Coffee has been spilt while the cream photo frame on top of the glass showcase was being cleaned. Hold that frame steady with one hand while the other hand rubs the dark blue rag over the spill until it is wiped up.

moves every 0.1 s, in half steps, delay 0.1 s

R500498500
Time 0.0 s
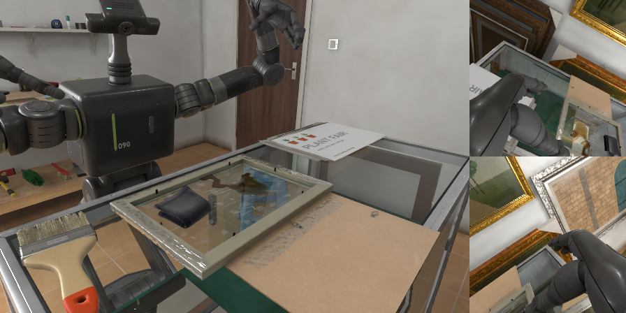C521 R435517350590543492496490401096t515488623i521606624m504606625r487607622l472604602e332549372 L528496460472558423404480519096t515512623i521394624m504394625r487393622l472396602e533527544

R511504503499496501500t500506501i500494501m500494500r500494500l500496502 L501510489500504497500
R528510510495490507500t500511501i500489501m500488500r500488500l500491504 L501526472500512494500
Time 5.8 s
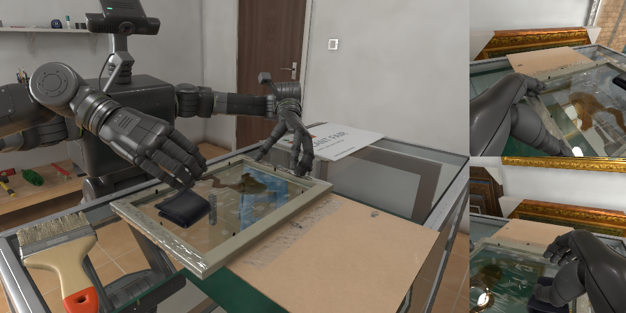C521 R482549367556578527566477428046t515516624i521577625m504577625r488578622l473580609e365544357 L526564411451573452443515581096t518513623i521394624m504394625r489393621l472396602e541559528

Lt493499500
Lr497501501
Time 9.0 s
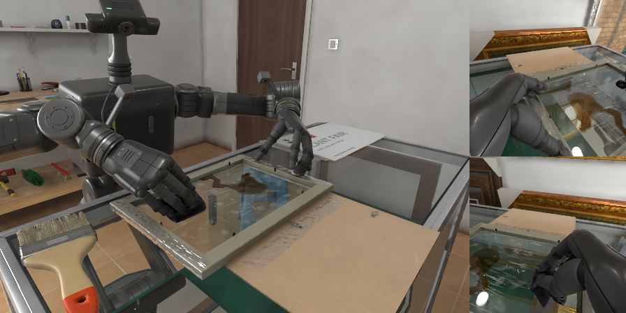C521 R482562368557578527566477429006t515533625i520552626m504555626r488552621l473549609e362548357 L525563411451573452442515580096t515512623i521394624m504394625r487393622l472396602e541559528

R501502516i499480491
R501502537t504537483 L500508500500500500500
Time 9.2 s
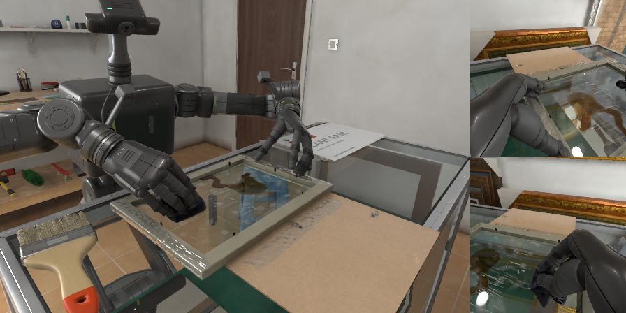C521 R482562368557578527566477429006t515533625i520552626m504555627r488553621l473549609e362548357 L525563410451573452442515580096t515512623i521394624m504394625r487394622l472396602e541559528

R501500561
R499502579 L500508503
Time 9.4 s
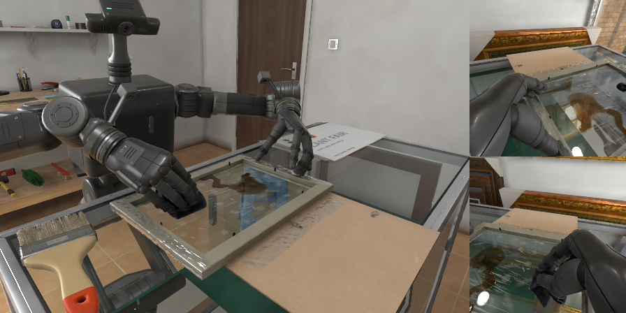C521 R482562372557578527566477429006t516533625i521552626m504555627r488553621l473549609e363548357 L525563410451573452442515580096t514513623i521394624m504394625r487394622l472396602e541559528

R498502588 Lr499502500
R499502592m501487494
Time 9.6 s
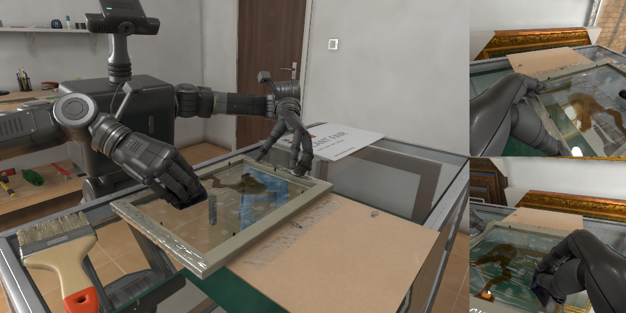C521 R481562380557578527566477428006t516533625i521552626m504556627r488553621l473549609e365548357 L525563411451573452442515580096t515512623i521394624m504394625r488394622l472396602e541559528

R507500591
R517500584e570486494
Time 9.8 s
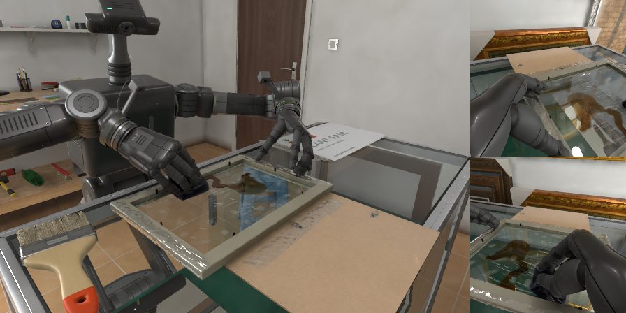C521 R481562387557578527566477428006t516533625i521552626m505556627r488553621l473549609e369547356 L525563411451573452442515580096t515512623i521394624m504394625r487394621l472396602e541559528

R534502577e589484498
R549502572
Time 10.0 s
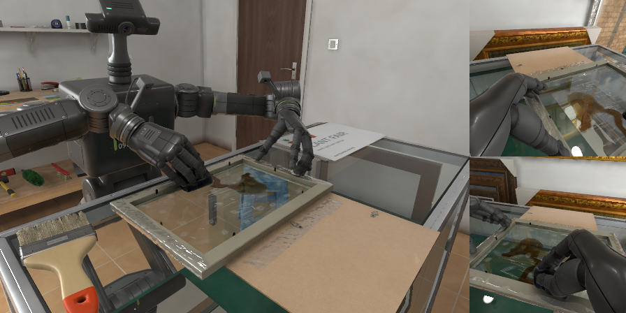C521 R483562395557578527566477428006t516533625i521553626m506556627r488553621l473549609e376546355 L525563411451573452442514580096t515512623i521394624m504394625r488394621l472396602e541559528

R560502570 Lt493498500r499501501
R564502569
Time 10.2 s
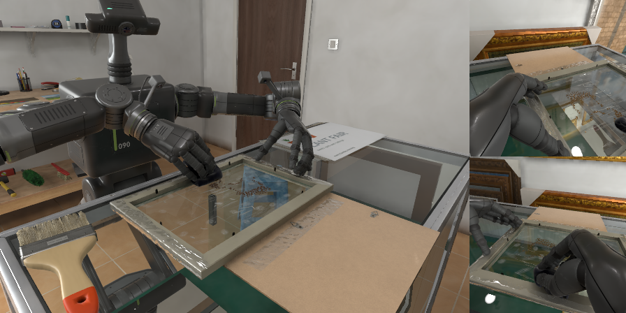C521 R489562403557578527566477428006t516533625i521553626m506556627r488554621l472549610e385545355 L525563411451573452442514580096t515513623i521394624m504394625r488394621l472396602e541559528

R571502558
R576502542 L500506500t493498500
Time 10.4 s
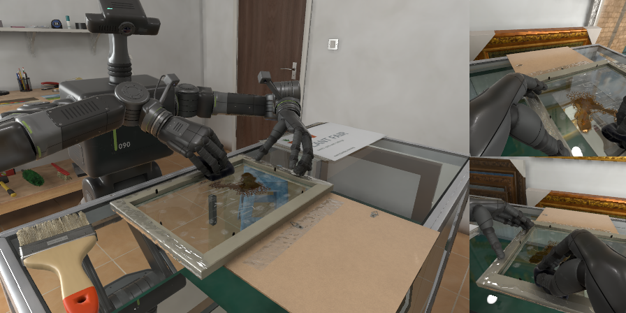C521 R496562409557578527566477429006t516533625i521553626m506556627r488554621l472549610e396544356 L525563411451573452442515580096t515512623i521394624m504394625r488394622l472396602e541559528

R577502520
R569502499 Lr498500500
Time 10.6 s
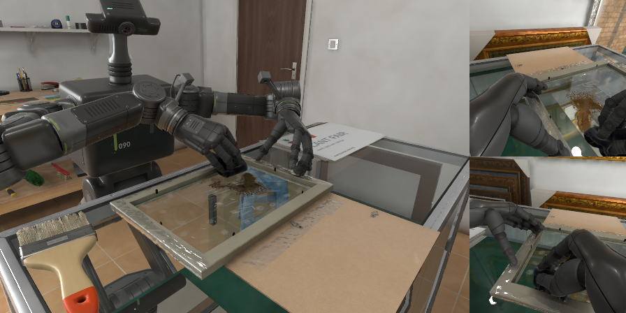C521 R503562413556578527566477429006t516533625i521553626m506556627r488552621l473549609e406544358 L525563411451573452442515580096t515512623i521394624m504394625r488394622l472396602e541559528

R562502474
R558500448
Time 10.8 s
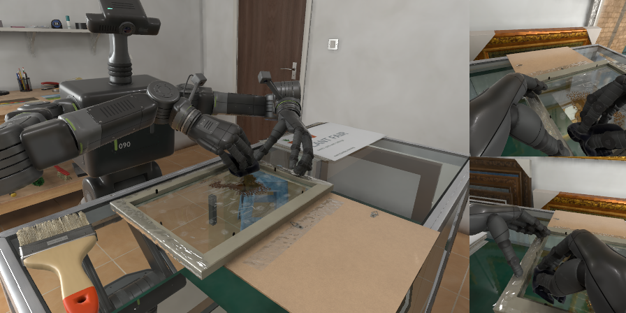C521 R509562412556578527566477429006t516533625i521553626m506555627r488552621l473549609e411544360 L525563411451573452442515580096t515512623i521394624m504394625r488394622l472396602e541559528

R554500435 Lt494499500
R549502435e500502500
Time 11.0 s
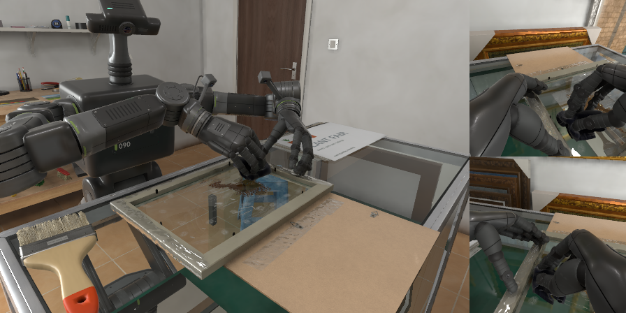C521 R516562406556578527566477429006t516533625i521553626m506555627r488552620l473549609e412544361 L525563411451573452442514580096t515512623i521394624m504394625r488394622l472396602e541559528

R529502439
R502502442 L499506501
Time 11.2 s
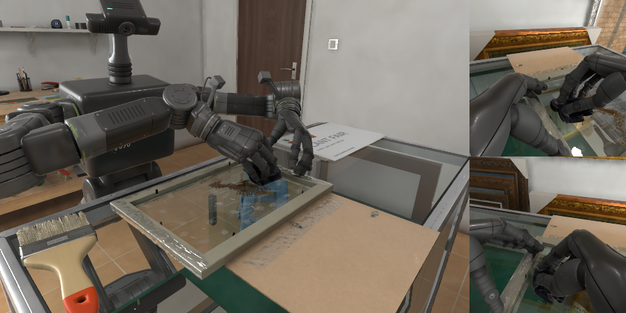C521 R521562400556578527566477429006t516533625i521553626m506555627r488552620l473549609e412545361 L525563411451573452442515580096t515512623i521394624m504394625r488394622l472396602e541559528

R472502442 Lr498500500
R448502439 Lr498500500
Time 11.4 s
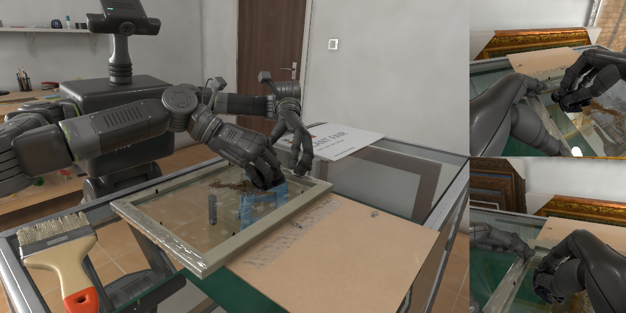C521 R520562395556578527566477429006t516533625i521553626m506555627r488552620l473549609e410545360 L525563411451573452442515580096t515512623i521394624m504394625r488393622l472396602e541559528

R438502443 Lr498500500
R436502447
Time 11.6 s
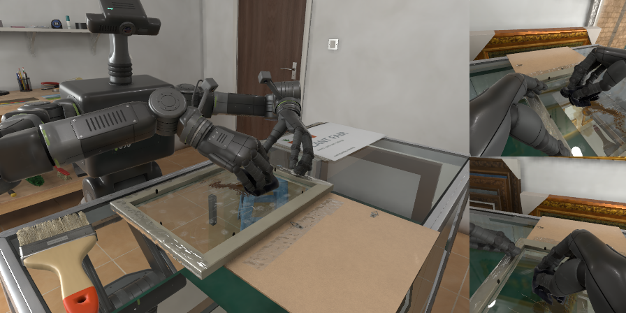C521 R515562389557578527566477429006t516533625i521553626m506555627r488552621l473549609e404545358 L525563411451573452442515580096t515512623i521394624m504394625r488393622l472396602e541559528

R444502470
R449502497
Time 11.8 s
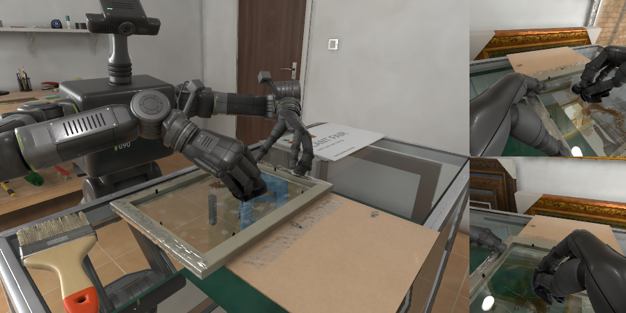C521 R509562384557578527566477428006t516533625i521553626m506555627r488552621l473549609e396546356 L525563411451573452442515580096t515512623i521394624m504394625r487393622l472396602e541559528

R472502525
R498502542
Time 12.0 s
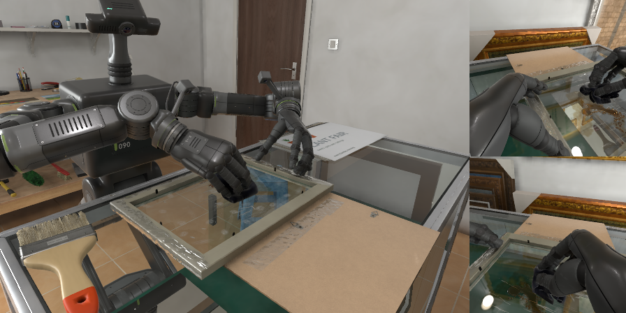C521 R504562385557578527566477428006t516533625i521553626m506556627r488552621l473549609e391546355 L525563411451573452442514580096t515512623i521394624m504394625r487393622l472396602e541559528

R528502555
R549502563 Lt495499499r499500500
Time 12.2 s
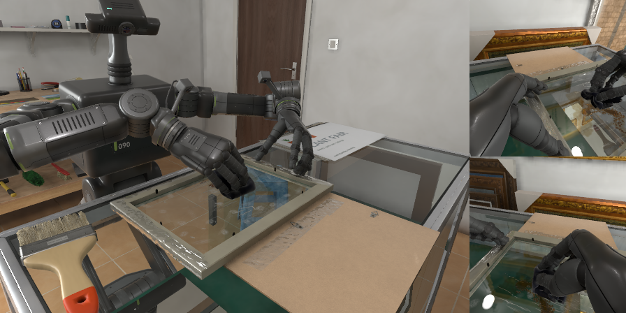C521 R505562389557578527566477428006t516533625i521553626m506556627r488552621l473549609e392546355 L525563411451573452442514580096t514512623i521394624m504394625r487393622l472396602e541559528

R555502564e580488520
R546502561
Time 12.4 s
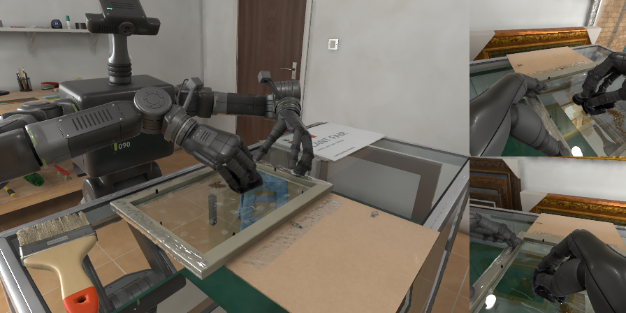C521 R509562393557578527566477428006t516533625i521553626m506555627r488552621l473549609e399546357 L525563411451573452442514580096t515512623i521394624m504394625r487393622l472396602e541559528

R521502554 Lt493499500
R492502545
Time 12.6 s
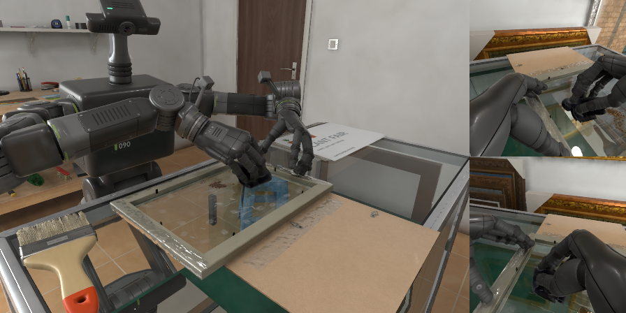C521 R514562401556578527566477429006t516533625i521553626m506555627r488552621l473549609e406544359 L525563411451573452442515580096t515512622i521394624m504394625r487393621l472396602e541559528

R468502521
R452502492 L497506500t494499499
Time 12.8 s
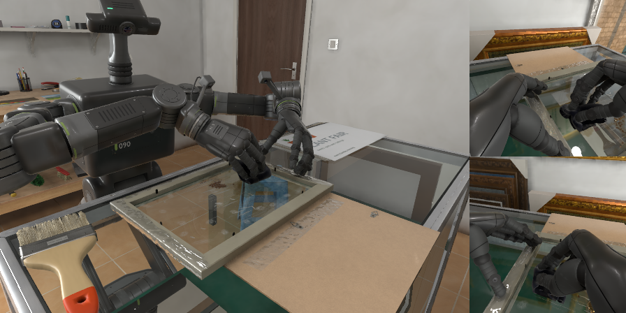C521 R514562404556578527566477428006t516533625i521553626m506556627r488552621l473549609e409544360 L526563411451573452442514580096t515512623i521394624m504394625r488393621l472396602e541559528

R442502463
R438500446
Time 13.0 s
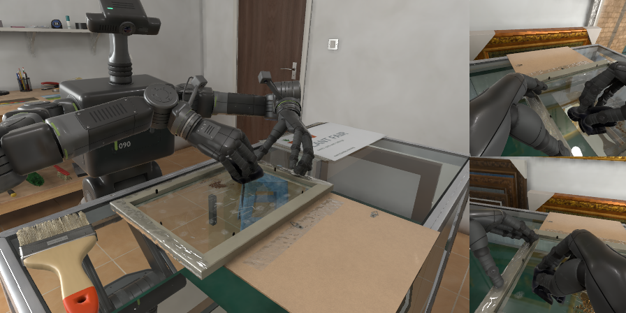C521 R508562403557578527566477429006t516533625i521553626m506556627r488552621l473549609e406544358 L525563411451573452442514580096t515512623i521394624m504394625r487393621l472396602e541559528

R438500440
R439502444 Lt495498500
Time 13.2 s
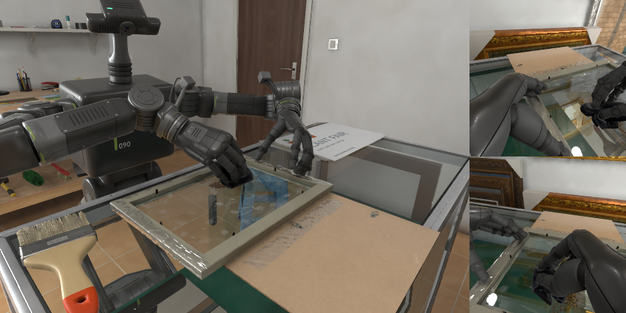C521 R502562397557578527566477428006t516533625i521553626m506556627r488552621l473549609e398545356 L525563411451573452442515580096t515512623i521394624m504394625r487393621l472396602e541559528

R444502467 Lt496498500
R451502496
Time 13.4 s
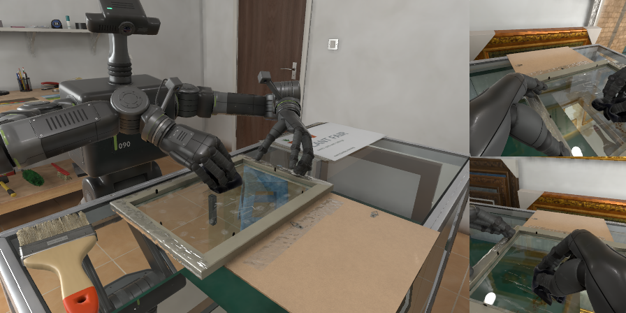C521 R497562392557578527566477428006t516533625i521553626m506556627r488552621l473549609e389546355 L525563411451573452442515580096t515512622i521394624m504394625r487393621l472396602e541559528

R470502524 Lt496497500
R498502540
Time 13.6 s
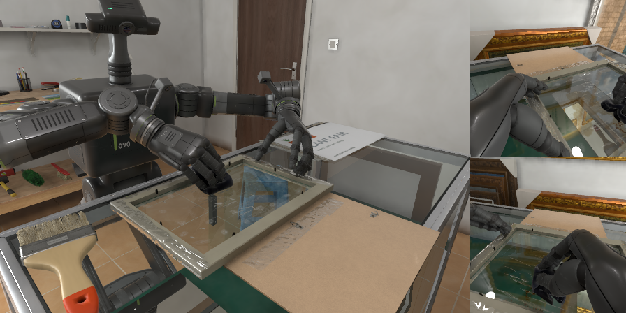C521 R492562393557578527566477428006t516533625i521553626m506556627r488552621l473549609e384546355 L525563411451573452442515580096t515512622i521394624m504394625r487393621l472396602e541559528

R527500554e561488505 Lt496496501r499501501
R548502562e584484510 L500508500t495495501
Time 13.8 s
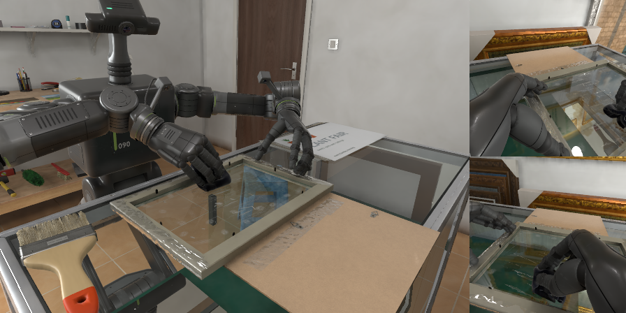C521 R493562397557578527566477428006t516533625i521553626m506556627r488552621l473549609e385546355 L525563411451573452442514580096t515512622i521394624m504394625r487392621l472396602e541559528

R556502565e595488516 Lt494495501
R556500562 L499508499t493495500r499502500
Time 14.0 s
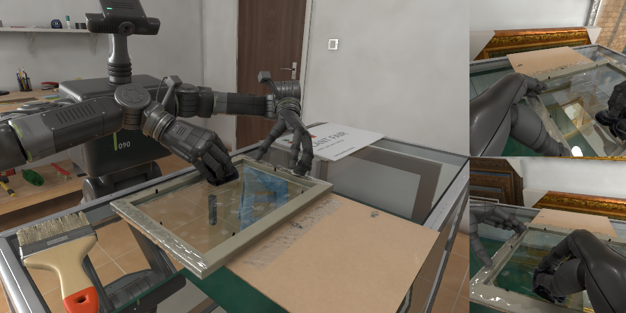C521 R498562403557578527566477429006t516533625i521553626m506555627r488552621l473549609e393544356 L525563411451573452442515580096t515512623i521394624m504394625r487392622l472396602e541559528

R534500553 Lt494495500
R504500540 Lt495495500
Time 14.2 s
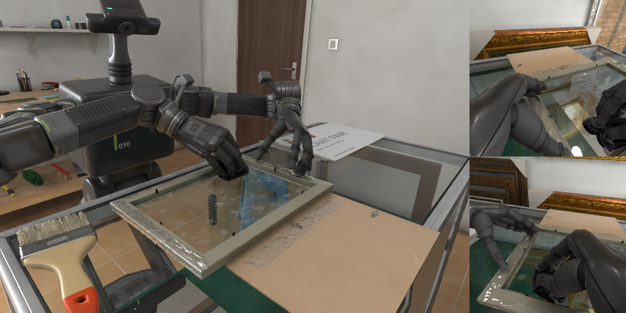C521 R503562409556578527566477429006t516533625i521553626m506555627r488552621l473549609e402544358 L525563411451573452442514580096t515512623i521394624m504394625r487392621l472396602e541559528

R473502521 L499506499t495496500r499502501
R450500502 Lt496496500
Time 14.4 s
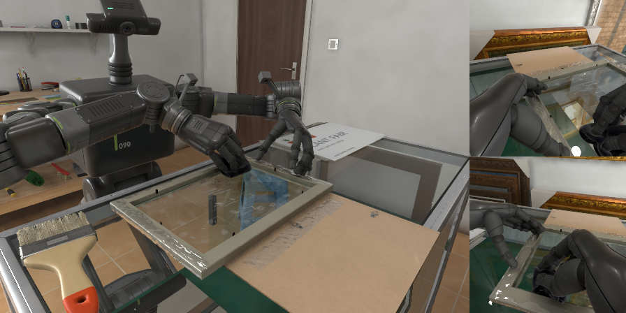C521 R504562412556578527566477428006t516533625i521553626m506556627r488552621l473549609e407543359 L525563411451573452442514580096t516510623i521394624m504394625r488393621l472396602e541559528

R439500474
R434502454 Lt497497500r499502501
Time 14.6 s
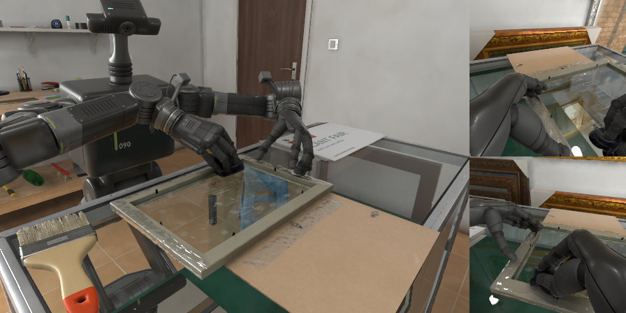C521 R498562412557578527566477428006t516534625i521553626m506556627r488553621l473549609e404543358 L526563411451573452442514580096t516509623i521394624m504394625r488393622l472396602e541559528

R432504440
R433502437i498479490 Lr498502500
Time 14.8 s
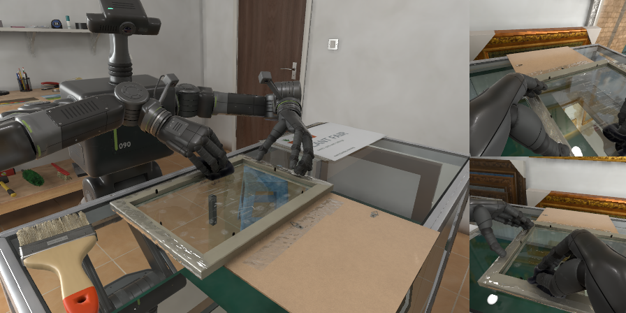C521 R494562408557578527566477428006t516534625i521553626m506556627r488553621l473549609e396544356 L526563411451573452442515580096t517508623i521394624m504394625r488393622l472396602e541559528

R440502433
R451502434
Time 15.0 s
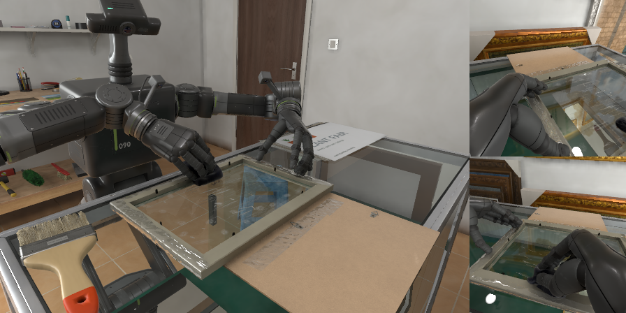C521 R486562400557578527566477428006t516534625i521553626m506556627r488553621l473549609e385545355 L526563411451573452442515580096t517508622i521394624m504394625r488394622l472396602e541559528

R469502426
R487502417e434502508
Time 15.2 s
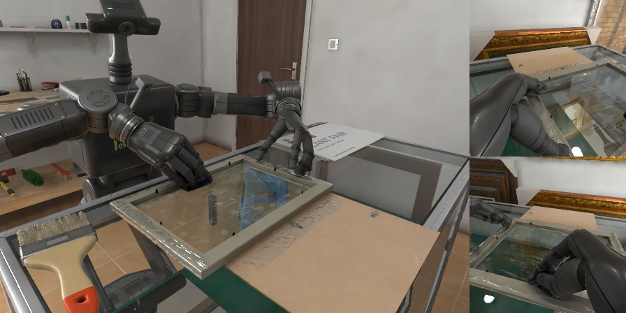C521 R482562394557578527566477429006t516534625i520553626m506556627r488553621l473549609e375547355 L526563411451573452442515580096t516508622i521394624m504394625r488393621l472396602e541559528

R499502412 L497508500
R503500408
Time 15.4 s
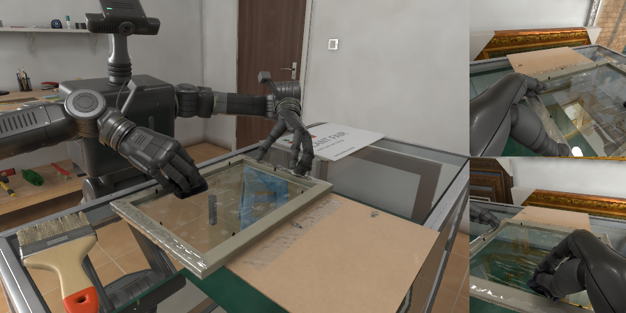C521 R481562388557578527566477429006t516534625i520553626m506556627r488552621l473549609e368547356 L525563411451573452442515580096t516508623i521394624m504394625r487393621l472396602e541559528

R504502415
R504502427
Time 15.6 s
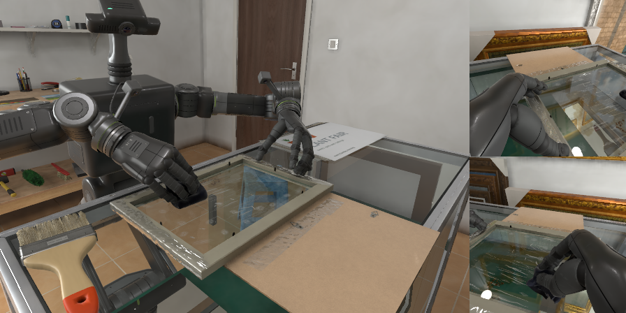C521 R481562377556578527566477429006t516534625i520553626m506556627r488552621l473549609e365547357 L525563411451573452442515580096t517507623i521394624m504394625r487393621l472396602e541559528

R501502450
Lr499502501
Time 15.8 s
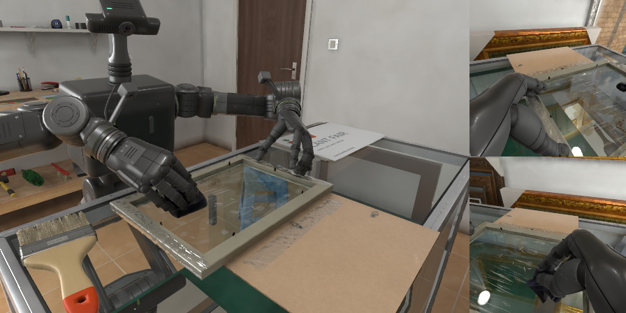C521 R482562370556578528566477429006t516534625i520553626m506556627r488552621l473549609e363548357 L525563411451573452442515580096t517507623i521394624m504394625r487393621l472396602e541559528

R499502493
hold
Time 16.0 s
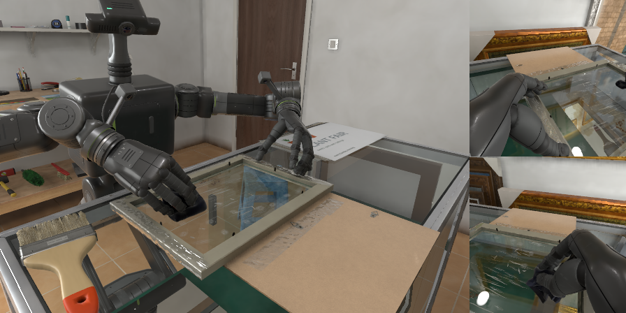C521 R482562369556578527566477429006t516534625i520553626m506556627r488552621l473549609e362548357 L525563411451573452442515580096t517507623i521394624m504394625r487393621l472396602e541559528

hold
hold
